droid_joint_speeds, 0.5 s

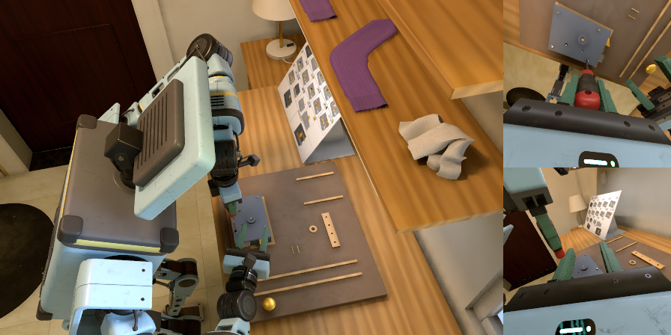R joints 93 71 -78 144 -141 2 -145, 388 -79 206, 33 94 -6, 94 -33 0, 46. L joints 157 15 -99 118 123 -77 106, 334 10 215, -1 0 -100, 18 -98 0, 33. Torso joints 358. Base. Camera 370 -632 1152, 3 63 -78, 99 -14 -7

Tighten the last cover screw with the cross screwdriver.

[-0.01, 0.00, 0.00, 0.00, 0.00, 0.00, 0.00, 0.58, -0.39, 0.02, 0.35, 0.00, -0.24, -0.34, -1.53, 0.82, 0.002, 0.000, 0.000, 0.000]
